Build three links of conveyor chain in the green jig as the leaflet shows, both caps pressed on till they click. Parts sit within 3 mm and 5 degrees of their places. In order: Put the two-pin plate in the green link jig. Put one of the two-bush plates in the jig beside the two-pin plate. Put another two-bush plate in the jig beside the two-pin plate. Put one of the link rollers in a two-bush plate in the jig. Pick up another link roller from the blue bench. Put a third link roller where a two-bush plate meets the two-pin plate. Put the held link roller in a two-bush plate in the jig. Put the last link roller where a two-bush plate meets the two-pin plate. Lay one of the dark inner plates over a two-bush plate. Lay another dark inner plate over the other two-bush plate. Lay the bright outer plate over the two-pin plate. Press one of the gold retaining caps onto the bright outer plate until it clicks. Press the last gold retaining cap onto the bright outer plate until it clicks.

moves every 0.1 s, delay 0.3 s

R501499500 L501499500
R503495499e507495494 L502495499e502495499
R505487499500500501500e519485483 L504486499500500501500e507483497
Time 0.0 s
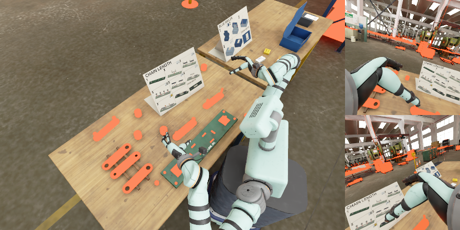C554 R575661444416547526524488596081t513490603i518589604m503590605e657667458 L506678351520547586596509473081t513510603i518411604m503411605e532700245

R506478498e526474476 L505477498e510474497
R506474498e525468474 L505473498e508472499
R503474500e520467474 L502473499e505474501
R499477501e516468477 L499478501e503477501
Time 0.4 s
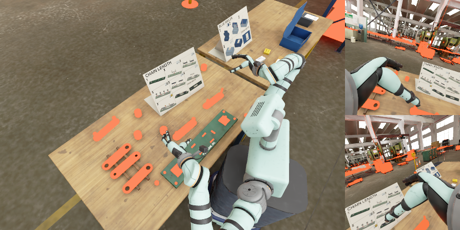C554 R576657444416546527524488596081t513490603i518589604m503590605e661665454 L507674351520547586596510472081t513510603i518411604m503411605e534697245

R496483502e510470484 L497483502e504480500
R496490502e505473494 L497490502500500499500e505482499
R498497501500500499500 L498497501
L500500500
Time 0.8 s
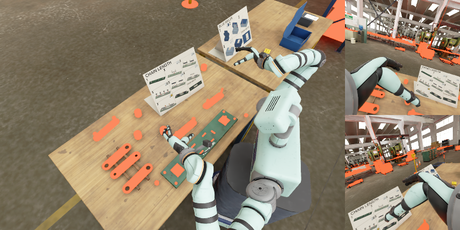C554 R577646444415546527524488596081t513490603i518589604m503590605e671650443 L508663350520547586596510472081t513510603i518411604m503411605e537685245

hold
L501497500
hold
R502498500
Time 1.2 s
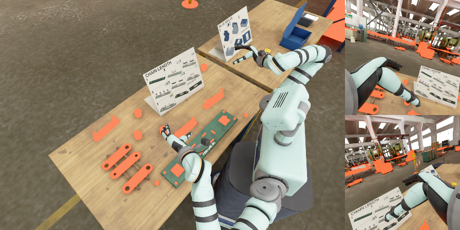C554 R576645444416547527524488596081t513490603i518589604m503590605e671643441 L506662351520547586596509472081t513510603i518411604m503411605e538680244

R500500499498499501500
R496503497495496502500e498501505
R491507493490493502500e497502507
R486510489484490503500e494503511
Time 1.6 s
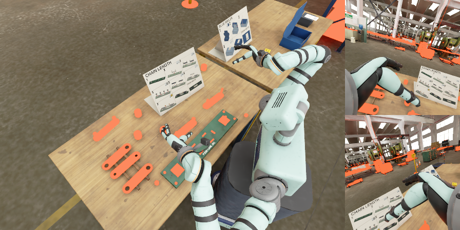C554 R575645444416547526523489597081t513490603i518589604m503590605e671643441 L506662351520547586596509472081t513510603i518411604m503411605e538680244

R482512484479487505500e492505515
R480513477472485506500e490506518
R480511471465484507500e488508521
R480507465458484508500e487510524
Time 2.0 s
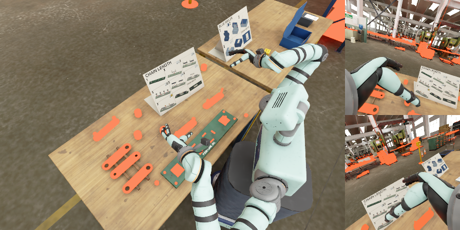C554 R569649440412546507512508599081t513490603i518589604m503590605e670644444 L506662351520547586596509472081t513510603i518411604m503411605e538680244

R482501460450484509500e485513526
R485491458442485508500e484517528
R489478461434486506500e481520530
R491466469427488504500e480523530
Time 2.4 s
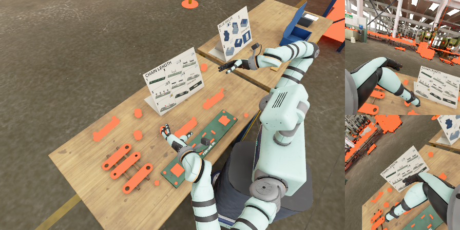C554 R559653422411521459484568572081t513490603i518589604m503590605e664648455 L506662351520547586596509472081t513510603i518411604m503411605e538680244

R493454484421490501500e479525530
R493448504416492496500e478529529
R490448526413493492500
R485457547411495489500
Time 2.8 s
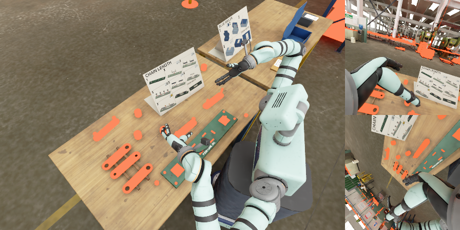C554 R554638408419463455474592471081t513490603i518589604m503590605e656657466 L506662351520547586596509472081t513510603i518411604m503411605e538680244

R480471566410496486500
R476492579411497484500
R473516585412498483500e478540517
R472539581416501482500e479541515
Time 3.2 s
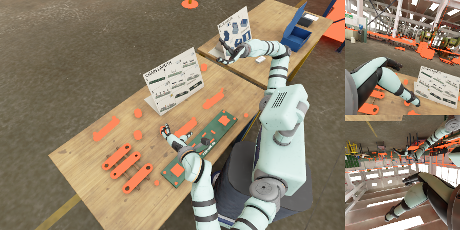C554 R548620425414450507486510402081t513490603i518589604m503590605e649666474 L506662351520547586596509472081t513510603i518411604m503411605e538680244

R474559572420503480500e481540511
R478573559426504479500e483537508
R484581543433506478500e487535505
R490582527440508478500e487529502
